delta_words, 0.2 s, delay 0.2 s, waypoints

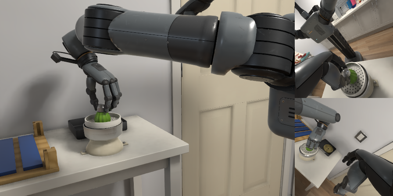R 110 31 831, 1 100 0, -57 1 82, 75, tips 16 1 124, 28 92 125, 6 92 124, -13 40 66. L -146 208 817, 0 100 -1, -85 0 53, 24, tips 19 -28 123, 26 -69 125, 6 -69 124, -14 -63 121. Base. Camera 344, -1 22 97, 100 4 0

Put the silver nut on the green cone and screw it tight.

R near 1 ccw 1t500501500i500500500m500500500r500500500 L away 1 tipaway 0 open 15t499509500i501493499m500495500r499489500 B500500500
